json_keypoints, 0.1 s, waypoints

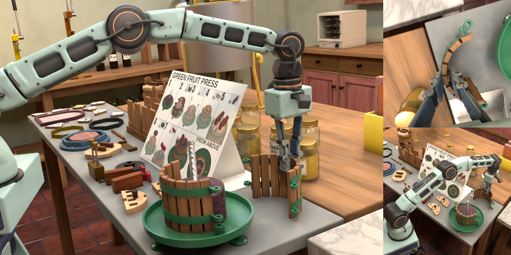R 706 87 103, 0 0 -100, -91 -41 0, 18. Base. Camera 426 -911 493, 5 96 -27, 99 -8 -9
{"arm": {"points": [705.8, 86.4, 222.8, 722.8, 94.4, 102.8, 688.4, 79.1, 102.8]}, "base": [0.0, 0.0, 0.000]}

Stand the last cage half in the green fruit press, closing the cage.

{"arm": {"points": [705.9, 86.3, 246.1, 714.7, 90.5, 126.0, 696.2, 82.2, 126.1]}}
